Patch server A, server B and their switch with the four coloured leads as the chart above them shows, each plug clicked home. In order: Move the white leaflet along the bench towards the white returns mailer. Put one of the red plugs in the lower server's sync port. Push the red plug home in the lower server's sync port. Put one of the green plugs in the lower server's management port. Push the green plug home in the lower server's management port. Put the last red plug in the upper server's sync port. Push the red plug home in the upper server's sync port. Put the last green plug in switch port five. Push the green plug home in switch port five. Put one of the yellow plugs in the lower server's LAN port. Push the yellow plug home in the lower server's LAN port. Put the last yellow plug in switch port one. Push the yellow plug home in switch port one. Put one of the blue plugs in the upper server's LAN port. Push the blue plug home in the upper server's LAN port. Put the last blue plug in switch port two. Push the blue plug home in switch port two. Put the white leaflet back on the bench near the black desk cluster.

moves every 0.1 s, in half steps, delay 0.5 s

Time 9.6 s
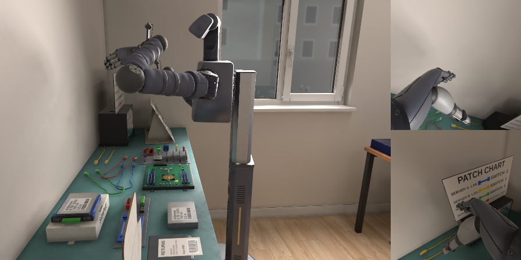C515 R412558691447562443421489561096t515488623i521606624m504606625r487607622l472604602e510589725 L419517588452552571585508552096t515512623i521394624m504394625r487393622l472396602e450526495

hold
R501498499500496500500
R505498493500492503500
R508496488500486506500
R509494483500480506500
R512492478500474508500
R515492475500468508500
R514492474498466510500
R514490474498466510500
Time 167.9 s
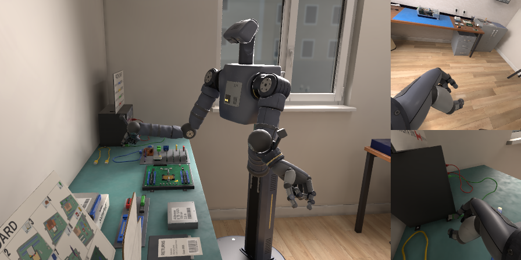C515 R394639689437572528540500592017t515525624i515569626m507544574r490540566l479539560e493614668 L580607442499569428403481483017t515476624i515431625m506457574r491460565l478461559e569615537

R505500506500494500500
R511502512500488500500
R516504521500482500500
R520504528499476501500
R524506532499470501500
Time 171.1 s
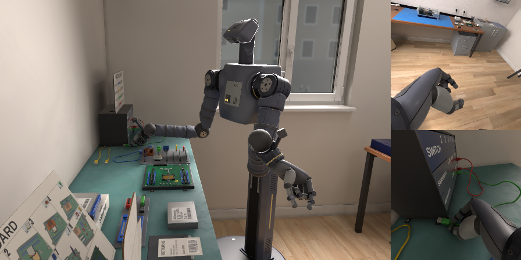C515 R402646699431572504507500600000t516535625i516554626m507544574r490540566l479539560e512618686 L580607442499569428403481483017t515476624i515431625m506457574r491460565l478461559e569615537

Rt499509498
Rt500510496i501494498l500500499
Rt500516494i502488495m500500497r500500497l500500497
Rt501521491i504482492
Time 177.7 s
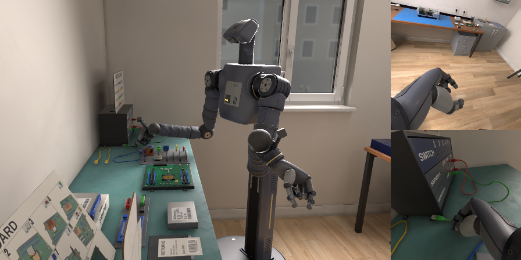C515 R408645696431572505507500600000t512540625i518550625m506544569r490541562l479539556e518619686 L580607442499569428403481483017t515476624i515431625m506457574r491460565l478461559e568615537

R500498500t502507498i501494498
R500492500t502498500i500503500
R497484500t501484501i498516501m500500501r500500501l500500501
R493476498t501478500i498523500m500500502r500500502
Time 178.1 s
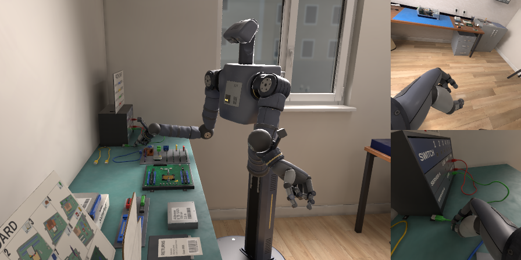C515 R408645696431572505507500600000t513540624i517552626m506544572r490540564l479539558e518619686 L580607442499569428403481483017t515476624i515431625m506457574r491460565l478461559e568615537

R483474496500504497500
R466482493499510493500
R452492489498514489500e428488471
R448498488499516487500t501499500
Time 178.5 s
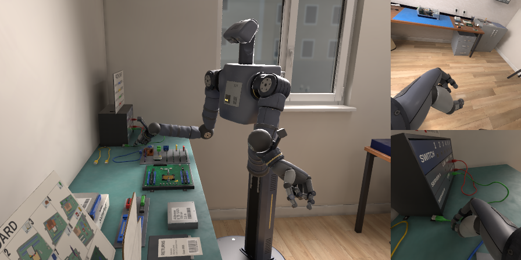C515 R408643696431572504507500600000t514538624i517555626m506544572r490540564l478539558e518619686 L580607442499569428403481483017t515476624i515431625m506457574r491460565l478461559e568615537

R450500487499516487500t501500500i500499500
R451500488498516486500
R450496489496516487500t500501500
R447498489496512490500i500501500
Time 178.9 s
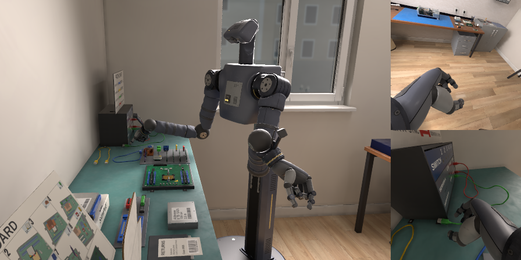C515 R402639695435575508513501599025t514520624i516574626m506544574r490540566l478539559e507618682 L580607442499569428403481483017t515476624i515431625m506457574r491460565l478461559e569615537

R449508492498510491500i500502500
R465516497
R480520499
R491520502
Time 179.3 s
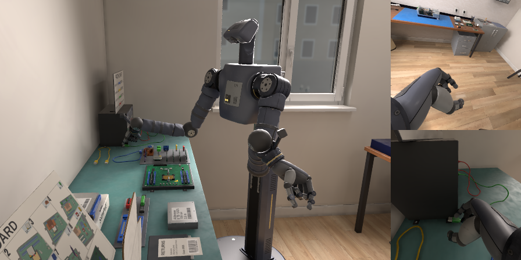C515 R391639692444581514525500597023t515520624i515572625m506544574r490540566l478539559e490612673 L581607442499569428403481483017t515476624i515431625m506457574r491460565l478461559e569615537

R497518503
R497514503
R498512504i499502500
hold
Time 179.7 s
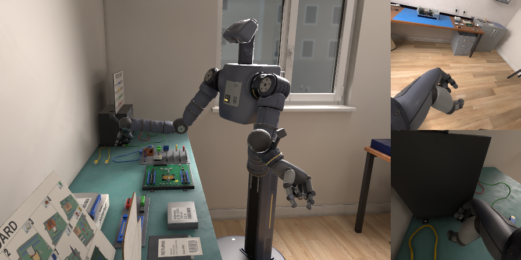C515 R383642691448584516530500595023t515520624i515573625m506544574r490540566l478539559e481606669 L580607442499569428403481483017t515476624i515431625m506457574r491460565l478461559e569615537

hold
hold
R500502503499510499500i500502500
R497502503499518499500
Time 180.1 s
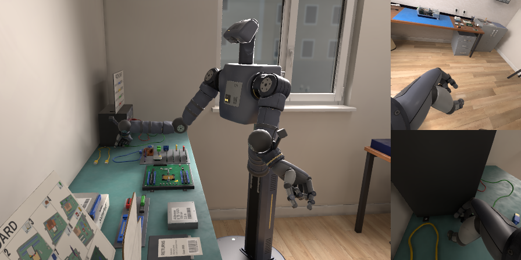C515 R383645691448584517530500595023t515520624i515572625m506544574r490540566l478539559e480606668 L580607442499569428403481483017t515476624i515431625m506457574r491460565l478461559e569615537

R498500504500520500500
R504500504500518500500
R510500505499512501500
R514500503
R518500505i500503500
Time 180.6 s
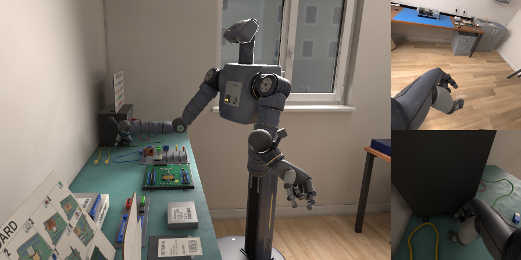C515 R383645691449584519535500594023t515520624i515573625m506544574r490540566l478539559e477604666 L580607442499569428403481483017t515476624i515431625m506457574r491460565l478461559e569615537

R521500505
R522500504
R522502504
R522502504i499504500
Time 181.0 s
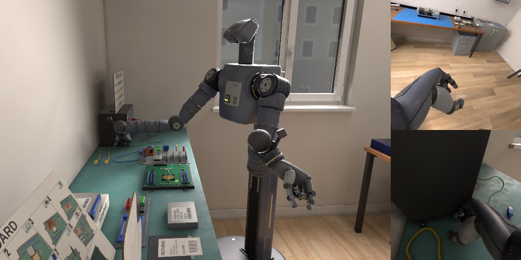C515 R383645692451584524545500589023t515520624i515572625m506544574r490540566l478539559e475602665 L580607442499569428403481483017t515476624i515431625m506457574r491460565l478461559e569615537

R524500502
R521500502i499504500
R518500502
R514500501i500501501
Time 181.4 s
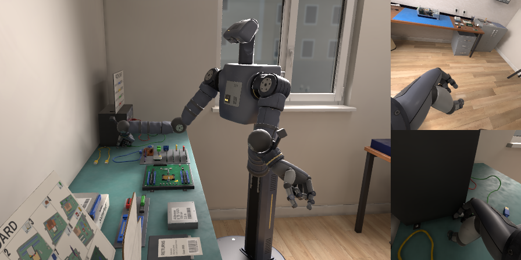C515 R388645692451584524545501589023t515520624i515572625m506544574r490540566l478539559e481606666 L580607442499569428403481483017t515476624i515431625m506457574r491460565l478461559e569615537

R510498499i500499501e508504509
R506492497i500497500
R503484497
R504472496500498500500
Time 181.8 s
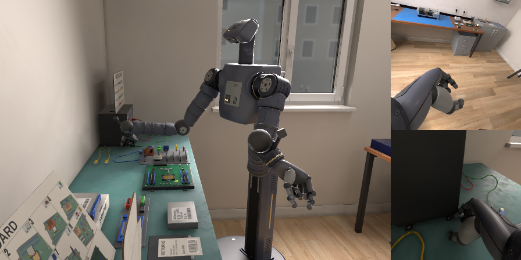C515 R393645693451584524545500589024t515520624i515575625m506544574r490540566l478539559e485609667 L580607442499569428403481483017t515476624i515431625m506457574r491460565l478461559e568615537

R509464498501496501500
R525472501503488506500
R544486506505478512500
R553496511506472516500
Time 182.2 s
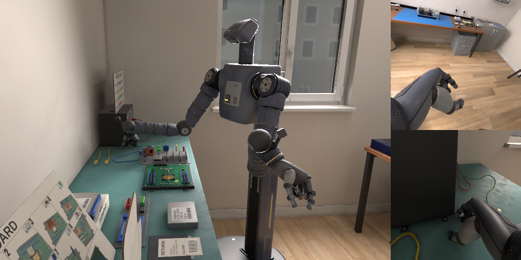C515 R395644693451584524545501589024t515520624i515574626m506544574r490540566l478539559e486610668 L580607442499569428403481483017t515476624i515431625m506457574r491460565l478461559e569615537

R553500514505470517500
R546502512504474516500e588518555
R538502509502478514500e574508548
R529502506502482511500e559504538
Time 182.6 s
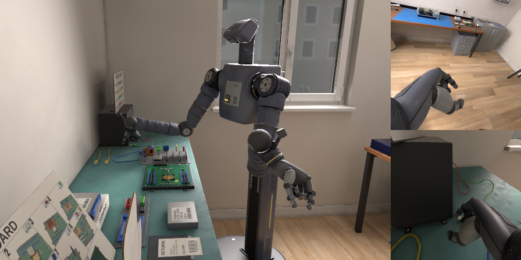C515 R397638692448583523541500591023t515520624i515573625m506544574r490540566l478539559e490612670 L580607442499569428403481483017t515476624i515431625m506457574r491460565l478461559e569615537

R524502505502488509500
R515500505500492506500
R510500502500494503500
R506500500500496503500
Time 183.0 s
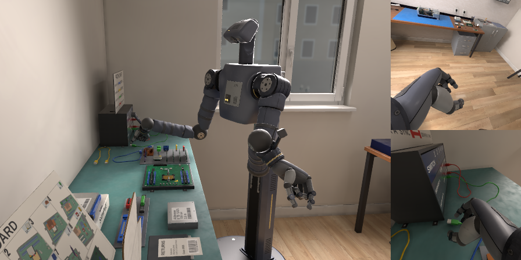C515 R408638694435575513521500598023t515520624i515573625m506544574r490540566l478539559e510619681 L580607442499569428403481483017t515476624i515431625m506457574r491460565l478461559e569615537

R503502500
R501502501
hold
hold
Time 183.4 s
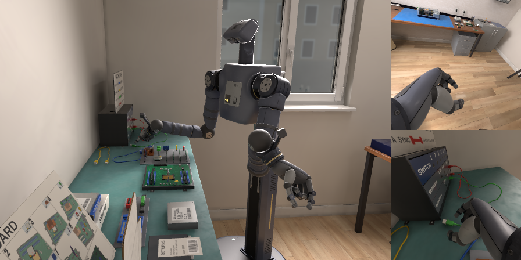C515 R413638695429570507510500600023t515520624i515573625m506544574r490540566l478539559e522619688 L580607442499569428403481483017t515476624i515431625m506457574r491460565l478461559e568615537

R494502503t500503500i500496500
R488506508t500504500
R480510513501502499500
R475514515t500501500i500498500
